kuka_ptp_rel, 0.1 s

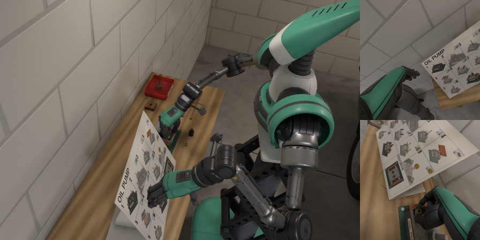R joints 38 40 -59 114 37 -63 23, 422 -34 85, 0 0 -100, 76 64 0, 4, tips 14 33 124, 16 60 124, 6 44 68, -10 41 61, -22 40 55. L joints 2 57 41 118 66 -101 4, 373 465 342, 0 0 -100, -100 0 0, 96, tips 15 12 123, 21 -106 124, 4 -106 125, -13 -107 122, -28 -104 102. Torso joints 370. Base. Camera 390 1023 1132, 0 -74 -67, -99 -9 11

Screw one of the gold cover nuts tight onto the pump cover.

R: PTP_REL {A1 2.84, A2 -0.23, A3 -1.12, A4 -3.83, A5 11.33, A6 0.72, A7 -15.94}
R: GRIP(4.0)
L: PTP_REL {A1 0.01, A2 0.01, A3 -0.02, A4 -0.05, A5 0.00, A6 0.03, A7 -0.03}
